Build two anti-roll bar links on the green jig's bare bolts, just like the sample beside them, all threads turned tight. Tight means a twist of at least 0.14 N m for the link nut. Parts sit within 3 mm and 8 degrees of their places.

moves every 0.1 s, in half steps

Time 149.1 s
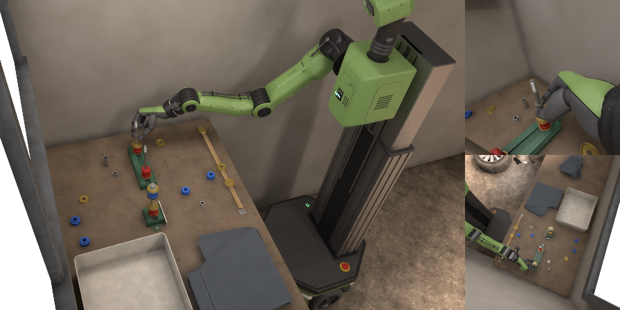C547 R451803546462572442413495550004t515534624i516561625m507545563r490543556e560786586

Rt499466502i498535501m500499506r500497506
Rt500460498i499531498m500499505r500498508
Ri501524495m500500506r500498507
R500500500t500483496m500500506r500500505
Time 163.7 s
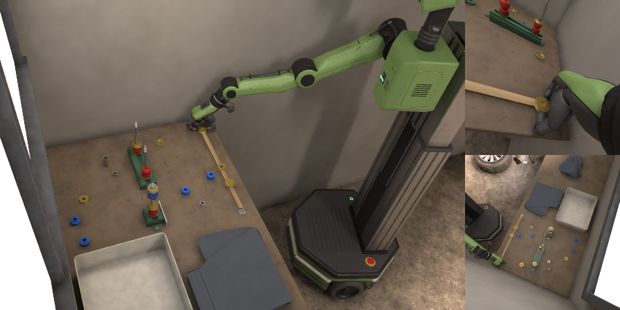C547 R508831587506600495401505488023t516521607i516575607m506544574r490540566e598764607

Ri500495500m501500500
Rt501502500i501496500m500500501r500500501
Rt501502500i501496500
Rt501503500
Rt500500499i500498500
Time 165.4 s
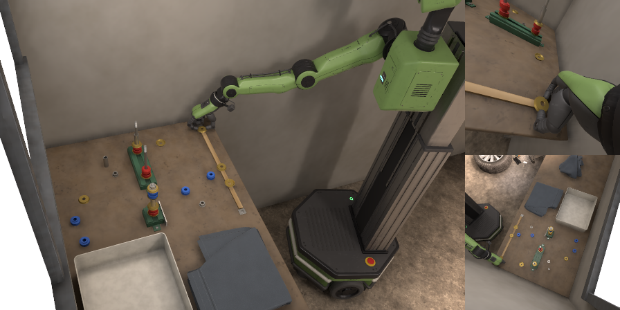C547 R508829587506600495401506488016t517525606i517568608m506544568r490541560e599765607

R500472500
R500466500500498500500
R500472500
R500486500
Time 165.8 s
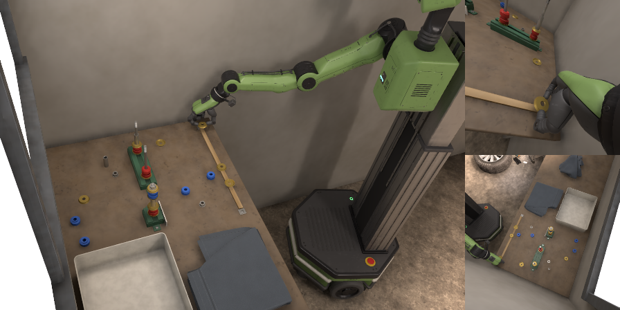C547 R508823587506600495401505487016t517525606i517568608m506544568r490541560e600767607

hold
hold
R500494500
R500488497
R503484489493508501500
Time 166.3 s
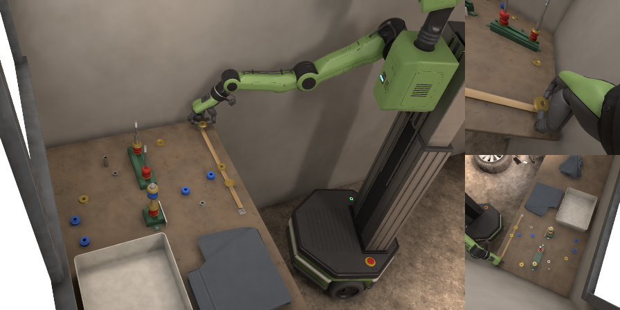C547 R508822587506600495401505487016t517525606i517568608m506544568r490541560e600767607

R506480477486514503500
R513474468482516504500
R519466456482514504500
R533452442484504504500
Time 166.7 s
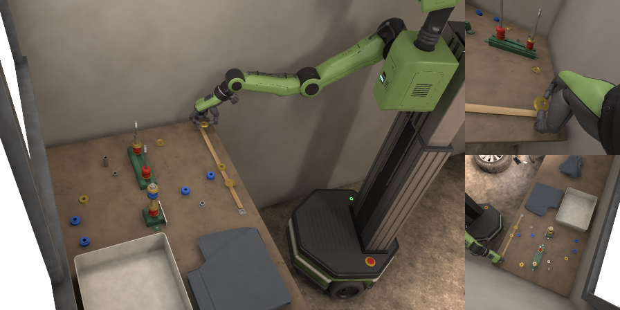C547 R510817580503598483400502497016t517525606i517568608m506544568r490541560e605773605

R544440431489492503500
R551440429494484503500
R547446439499480501500
R531468463500486500500
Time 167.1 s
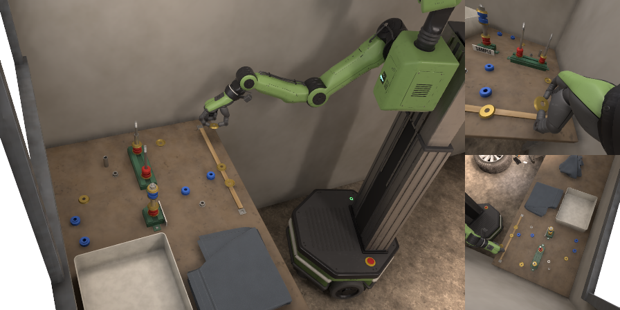C547 R519805567502597478401499488016t517525606i517568608m506544568r490541560e611778597

R513488484
hold
R500500497
hold
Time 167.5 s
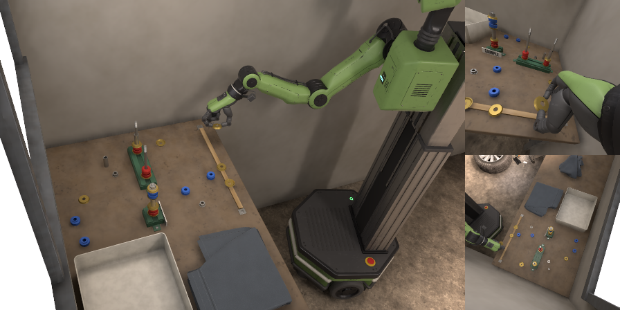C547 R521803565503597478401500485016t517525606i517568608m506544568r490541560e612778596

hold
Rt500502500i501495498
R499498499
hold
